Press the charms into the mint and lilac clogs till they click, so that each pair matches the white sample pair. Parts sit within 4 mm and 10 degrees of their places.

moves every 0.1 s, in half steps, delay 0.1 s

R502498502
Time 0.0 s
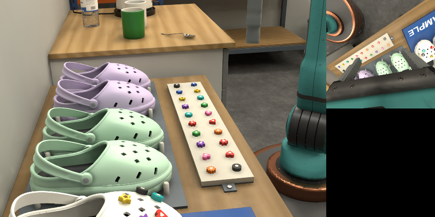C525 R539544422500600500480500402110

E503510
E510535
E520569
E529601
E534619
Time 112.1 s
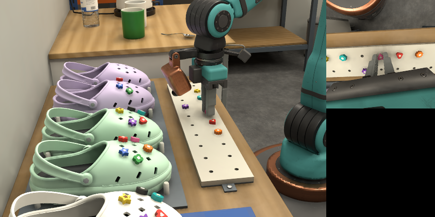C525 R526607478500600500530500405016

R452406527484504512500
R421410541476506516500
R400426550473508519500
R384444556471510521500
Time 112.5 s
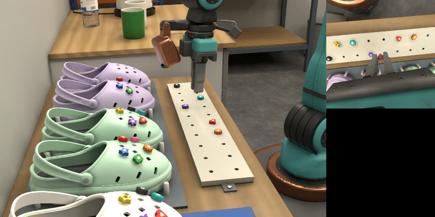C525 R517592483493599490527492404016

R378458559471510521500
R372468559470508521500
R374478556472508520500
R381492548475506516500
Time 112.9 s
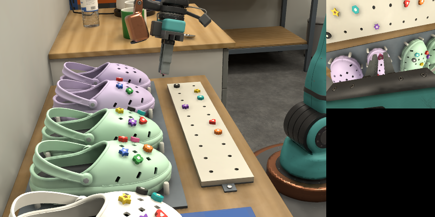C525 R496585493482595473524478405016

R396504536480506514500
R425516520487504509500
R455520507492504506500
R482516500
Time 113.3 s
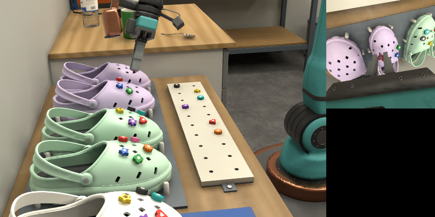C525 R478586499474589463523469408016

hold
R500500498
hold
hold
hold
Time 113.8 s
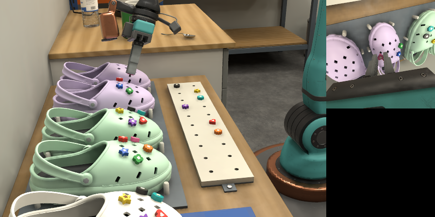C525 R477588498473589463522468408016

R497508495
R492518492
R490524489
R494518492
R501508496500500502500
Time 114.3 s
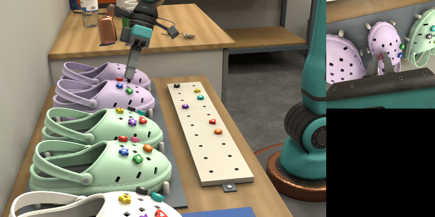C525 R475591497473589463522468408016

R506502501
hold
hold
R502498500
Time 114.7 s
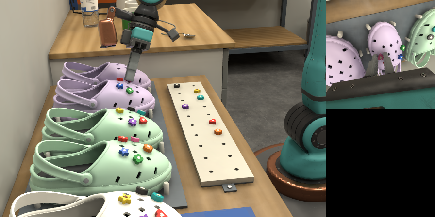C525 R476592497473589463523468408016

hold
hold
R502498500500500500510
R502498500500500500507
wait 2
R503492503
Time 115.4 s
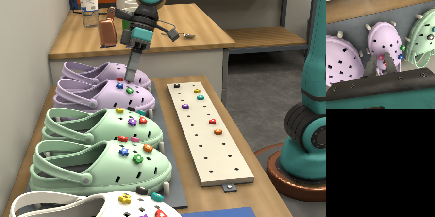C525 R476592497473589463523468408023

R505484505
R507480506
R505484505
hold
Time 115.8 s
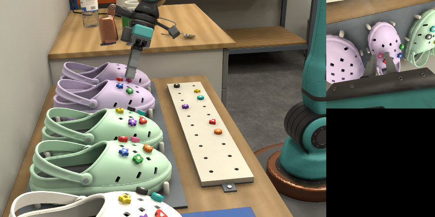C525 R476590497473589463523468408023

hold
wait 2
R502498500500500500485
hold
hold
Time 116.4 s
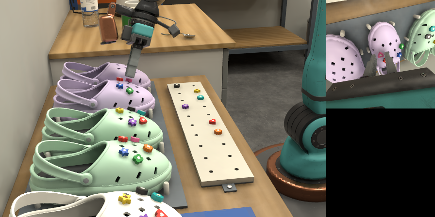C525 R476589498473589463523468408022

hold
R502500499
R500508498
R499518496
R496530493
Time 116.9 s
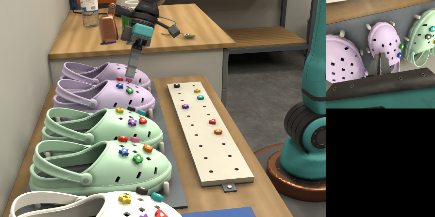C525 R476590497473589463523468408006

R496534493
R496534493
hold
R497534495
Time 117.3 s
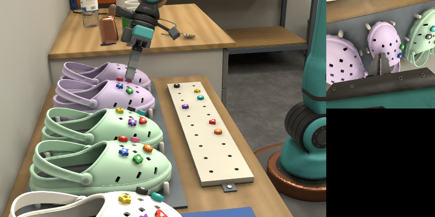C525 R476591497472588462523468408006

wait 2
R503494503
R513460505
R538450487507498496500
R570456460510498494521
